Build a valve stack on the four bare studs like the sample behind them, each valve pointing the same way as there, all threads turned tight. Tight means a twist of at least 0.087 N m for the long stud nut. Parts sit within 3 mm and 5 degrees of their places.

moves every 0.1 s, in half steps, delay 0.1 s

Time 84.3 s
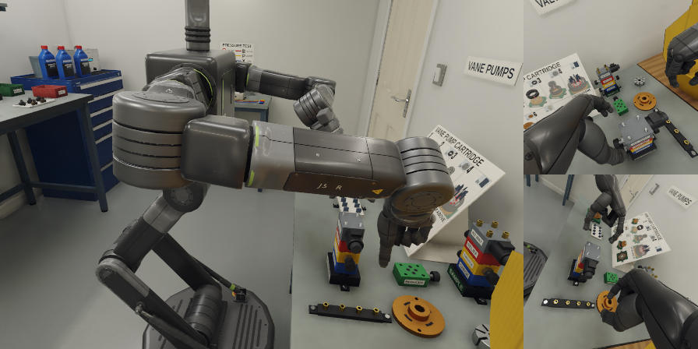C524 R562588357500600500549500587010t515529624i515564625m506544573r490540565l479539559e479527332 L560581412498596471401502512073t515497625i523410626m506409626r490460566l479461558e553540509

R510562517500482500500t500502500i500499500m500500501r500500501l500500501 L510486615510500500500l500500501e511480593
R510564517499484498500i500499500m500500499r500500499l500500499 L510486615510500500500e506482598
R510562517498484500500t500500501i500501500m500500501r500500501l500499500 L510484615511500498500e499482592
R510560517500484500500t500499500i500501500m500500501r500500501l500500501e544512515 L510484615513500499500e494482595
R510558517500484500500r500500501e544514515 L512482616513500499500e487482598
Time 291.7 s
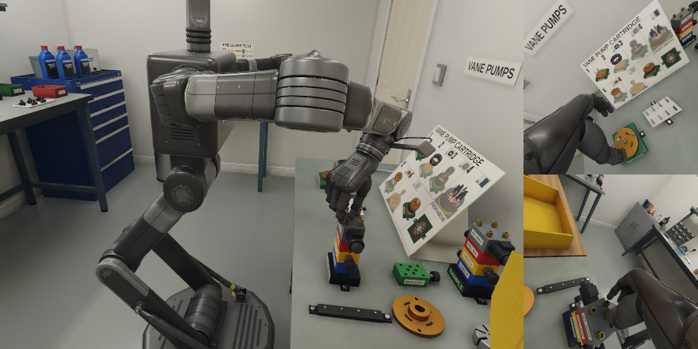C524 R554588392500600500417500444007t515531624i516563625m506543574r490540566l478539559e522519357 L570570506500600500401500511073t515497625i523410626m506409626r490460566l478461559e526530585

hold
R496498501500504500500t500501500i499499500
R496498501498506500500t500504500i500496500
R496498499498508500500
R498498500500508500500t500504500i500496500
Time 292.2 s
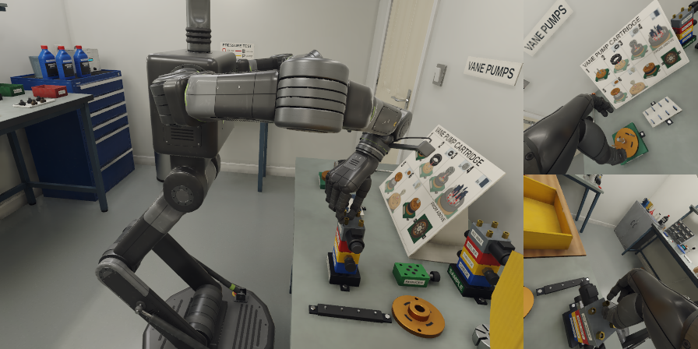C524 R553588392500600500416500446003t515534624i516560625m506543574r490540566l478539559e522519357 L570570506500600500401500511073t515497625i523410626m506409626r490460566l478461559e526530585

Rt500504500i500496500
R498498500500504500500t500499500i500496500
R498498500500510500500t500501499i500498499
R498498500500522500500t501506498i501494498m500500498r500500499l501500499
R498498500500544500500t502511496i502491496m500500497r500500497l501500497e495502495
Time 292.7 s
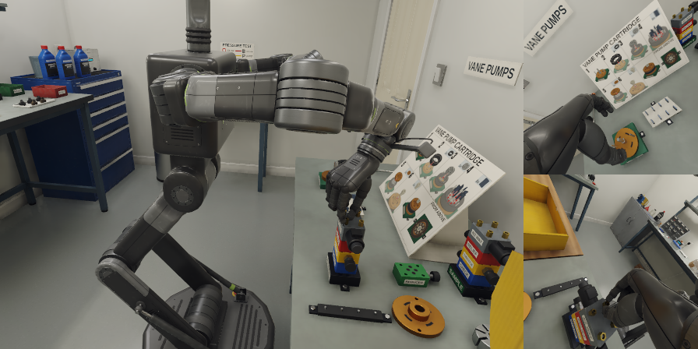C524 R553588391500600500412500452001t515535624i516557625m506543574r490540566l478539559e522519357 L570570506500600500401500511073t515497625i523410626m506409626r490460566l478461559e526530585

R498498500500568500500t502511497i502490497m500500497
R498498500500596498500m500500497r500500497l501500497e479508476
R498498500500614498500i501491497m500500497r500500497l501501498
R499498498500626498500m500500497l501501498e453508456
R499500498500628500500i501490496m500500497r500500497l500500498
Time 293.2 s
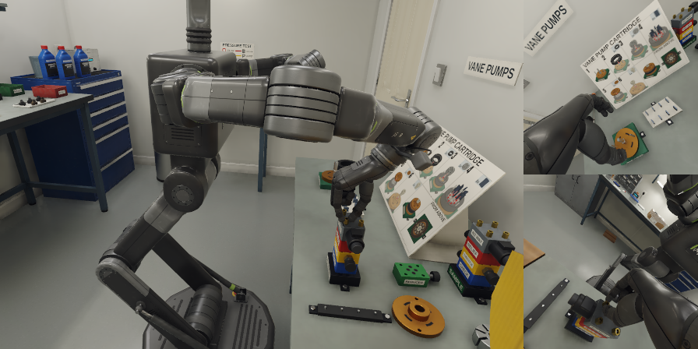C524 R554588392500600499405500530000t515536624i516556625m507544569r490540561l479540555e516521351 L571570506500600500401500511073t515497625i523410626m506409626r490460566l478461559e526529585

R499498498500628498500e427508444
R498500500500628498500m500500497r500501497l500500498
R497498497500628498500e401506442
R497500497500628498500m500500497r500501498l500501498
R496498499500626498500
